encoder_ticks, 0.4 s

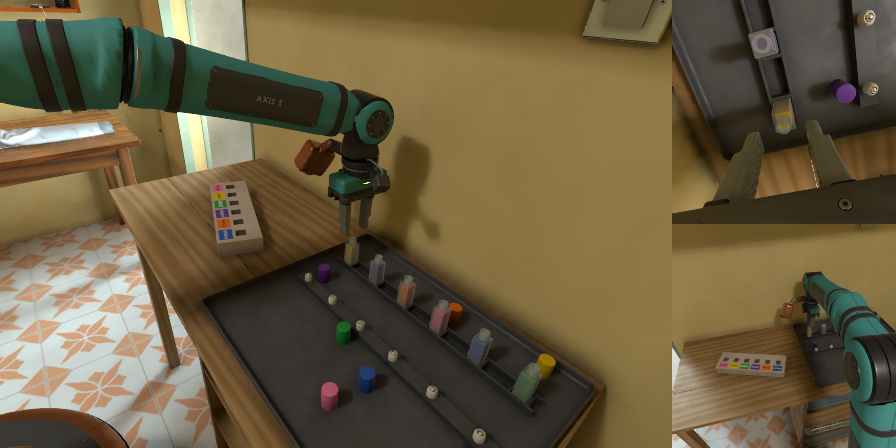R joints 12 15 90 0 75 -96, 786 -155 877, 0 0 -100, -99 10 0, 40. Camera 289 -605 1278, 60 61 -51, 73 -68 5
2185,2219,3071,2047,2902,952,40

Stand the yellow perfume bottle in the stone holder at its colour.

2185,2219,3079,2048,2892,953,40
